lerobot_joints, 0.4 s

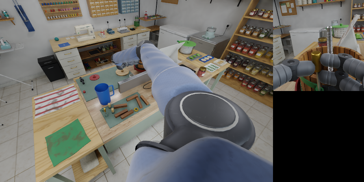R joints 82 49 -121 46 -66 -63 -74, 825 -1022 195, 2 -99 -11, -99 0 -13, 6, tips 0 -17 158, 15 12 160, -15 10 160. Torso joints 901. Base. Head -53 43. Camera 108 -77 812, 44 -58 -69, -80 -60 0
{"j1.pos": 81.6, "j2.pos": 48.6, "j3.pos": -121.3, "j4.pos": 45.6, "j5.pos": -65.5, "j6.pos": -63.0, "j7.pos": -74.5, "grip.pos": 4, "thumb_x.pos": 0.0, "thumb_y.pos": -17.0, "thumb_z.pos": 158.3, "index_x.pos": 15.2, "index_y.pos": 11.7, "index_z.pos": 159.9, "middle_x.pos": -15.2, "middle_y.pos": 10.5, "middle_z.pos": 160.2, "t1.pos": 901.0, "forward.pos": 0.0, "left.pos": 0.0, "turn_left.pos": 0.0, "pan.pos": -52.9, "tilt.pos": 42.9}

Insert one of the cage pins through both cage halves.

{"j1.pos": 81.2, "j2.pos": 48.4, "j3.pos": -121.4, "j4.pos": 45.1, "j5.pos": -65.0, "j6.pos": -62.8, "j7.pos": -74.7, "grip.pos": 0, "thumb_x.pos": 0.0, "thumb_y.pos": -13.8, "thumb_z.pos": 156.4, "index_x.pos": 15.2, "index_y.pos": 8.5, "index_z.pos": 158.0, "middle_x.pos": -15.2, "middle_y.pos": 8.1, "middle_z.pos": 159.1, "t1.pos": 901.0, "forward.pos": 0.0, "left.pos": 0.0, "turn_left.pos": 0.0, "pan.pos": -52.9, "tilt.pos": 42.9}
